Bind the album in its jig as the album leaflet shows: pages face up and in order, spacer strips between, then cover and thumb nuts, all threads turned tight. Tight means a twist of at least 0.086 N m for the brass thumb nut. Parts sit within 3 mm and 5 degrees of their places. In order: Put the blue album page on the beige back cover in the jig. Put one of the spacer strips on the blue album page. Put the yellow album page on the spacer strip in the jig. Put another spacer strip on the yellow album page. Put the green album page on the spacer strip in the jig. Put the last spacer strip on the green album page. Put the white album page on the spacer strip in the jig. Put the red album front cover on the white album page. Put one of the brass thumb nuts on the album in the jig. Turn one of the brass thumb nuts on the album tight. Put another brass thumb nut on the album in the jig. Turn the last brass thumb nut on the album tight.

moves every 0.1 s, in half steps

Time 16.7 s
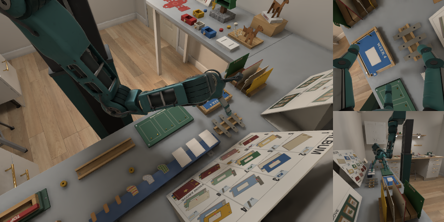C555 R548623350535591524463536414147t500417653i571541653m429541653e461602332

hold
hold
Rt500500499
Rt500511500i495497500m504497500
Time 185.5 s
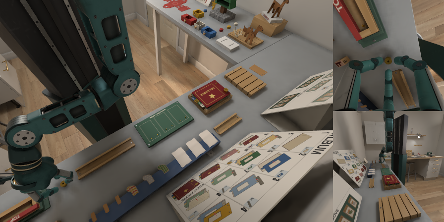C555 R411641277500600500532500595029t500477652i520512652m480511652e468579335

R500528500
R500518500
R500506500
hold
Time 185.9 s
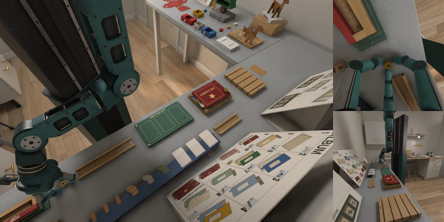C555 R411645276500600500534500594029t500477652i520512652m480511652e468579335

hold
Rt500504500i496498500m504498500
hold
Rt500504500i496498500m504498500
Rt500504500i496497500m504498500
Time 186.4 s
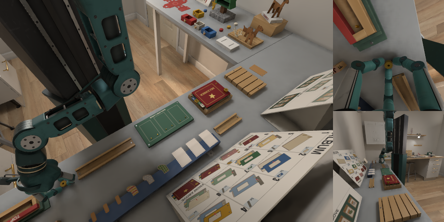C555 R411645276500600500534500594022t500481652i517510652m484509652e468579335

Rt500504500i496497500m504498500
Rt500504500i496497500m504498500
Rt500501500i499499500m501499500
Rt500503498i495497497m505497497
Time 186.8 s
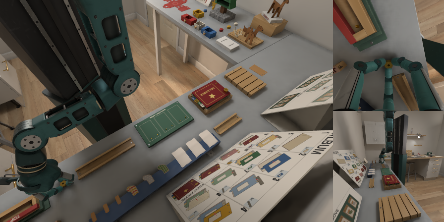C555 R411644276500600500534500594016t500483653i515508653m486508653e468579335

Rt500506497i491495495m509495495
Rt500508496i489493494m511494494
R500492500i489494494
R500480500
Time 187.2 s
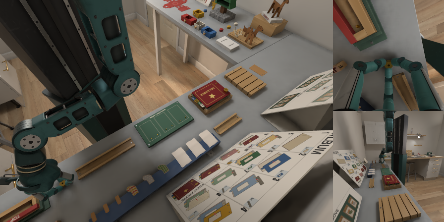C555 R411644277500600500534500594014t500485652i514508652m487508652e468579335

R511468504503496501500
R527460509507490501500
R556460519514476497500
R588468530522462496500
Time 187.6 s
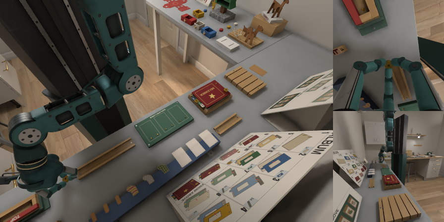C555 R419636279500600507523493597014t500485652i514508652m487508652e470579338

R611476539529452495500
R617476543529446495500
R615476544527442491500
R612478543526440489500
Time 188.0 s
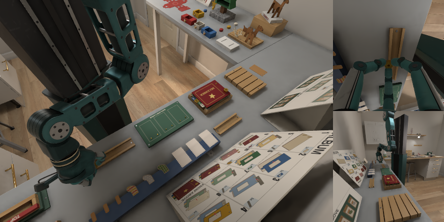C555 R443631289497597526484474595014t500485652i514508652m487508652e474578347

R608480543526438489500
R604484544525438488500
R598486545524438486500
R595486549522438482500
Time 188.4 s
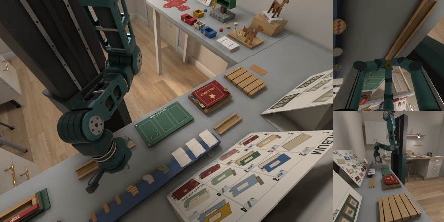C555 R464627298489591539443462573014t500485652i514508652m487508652e469577353

R591484549520438481500
R586486553518438482500
R580488554515438481500
R578490555514438482500
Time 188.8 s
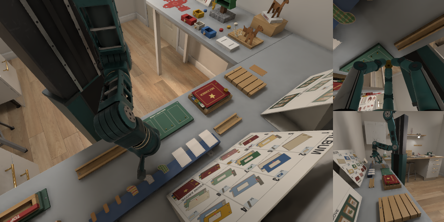C555 R481624309480588542414464535014t500485652i514508652m487508652e462577354

R578490553513438480500
R577492551510438479500
R574492550509436478500
R572490551509436478500
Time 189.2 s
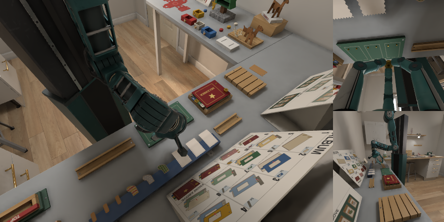C555 R496622320473589537404475490014t500485652i514508652m487508652e455577349

R570490552509438478500
R569490555509438478500
R568490560509438478500
R565492564507436479500
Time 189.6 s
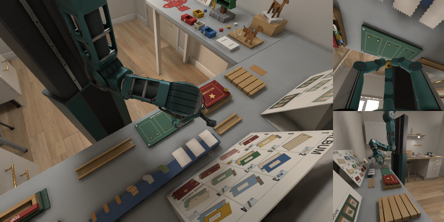C555 R508620330471591529413487452014t500485652i514508652m487508652e456578341

R562494563504436480500
R564498562502436481500
R563500560502436481500
R565502559502436481500
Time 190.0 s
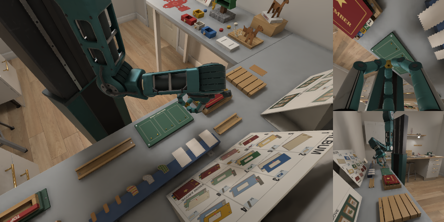C555 R522620344472595515448498415014t500485652i514508652m487508652e465579334

R566502561500436482500
R567502563502436481500
R567502567504436480500
R566502570505436482500
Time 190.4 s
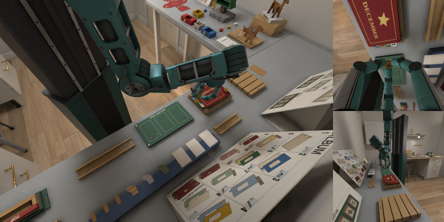C555 R536621357481598503492502400014t500485652i514508652m487508652e479578334

R567504572505436482500
R565506573506436481500
R562510572505436484500
R557516566504436485500
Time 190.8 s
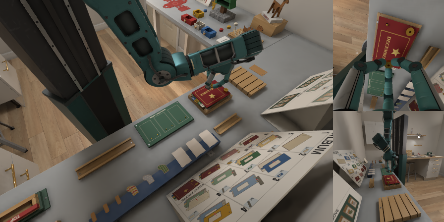C555 R550623372491600499538503407014t500485652i514508652m487508652e495574340

R550522560503436487500
R542526553502436490500
R534526546503436492500
R525524537502440495500
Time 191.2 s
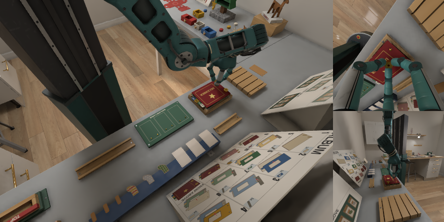C555 R558628382499600498575500434014t500485652i514508652m487508652e509566349

R516520528503448496500
R511516522504458498500
R507512514503466501500
R504508509501476502500
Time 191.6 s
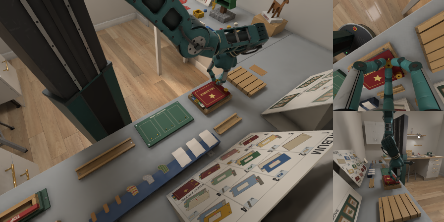C555 R560631386500600499590500456014t500485652i514508652m487508652e517560354

R501504506500486500500
R499502503500494500500
hold
hold
Ri489493494
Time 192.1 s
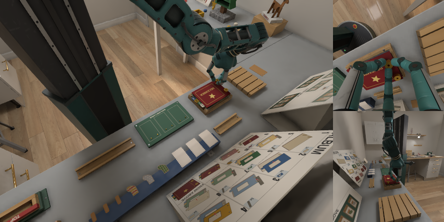C555 R560632387499600499593500463014t500485652i514508652m487508652e518558356

R500502500
R498508501
R498512501
R500512500
